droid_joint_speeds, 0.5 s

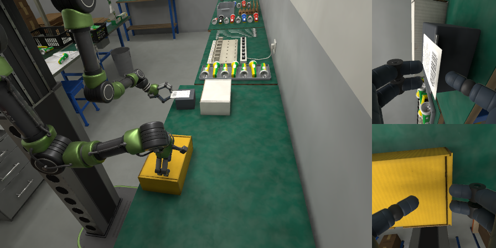R joints -8 -2 108 40 -98 111, 428 -97 135, -7 0 -100, -4 -100 0, 37, tips 0 -28 129, 12 26 131, -12 26 131. L joints 84 -15 94 35 -75 -88, 303 505 78, 96 7 -26, -26 -2 -96, 27, tips 0 23 129, 12 -22 130, -12 -21 131. Torso joints 718. Base. Camera 669 -631 796, -20 75 -63, 98 17 -11

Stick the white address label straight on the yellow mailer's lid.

[0.00, 0.00, 0.00, 0.00, 0.00, 0.00, 0.71, 0.000, 0.000, 0.000, 0.000, 0.000, 0.000, 0.000, 0.000, 0.000, -0.02, 0.00, 0.00, 0.00, 0.01, 0.01, 0.92, 0.000, -0.015, 0.000, 0.000, 0.013, 0.000, 0.000, 0.014, 0.000, 0.000, 0.000, 0.000, 0.000]
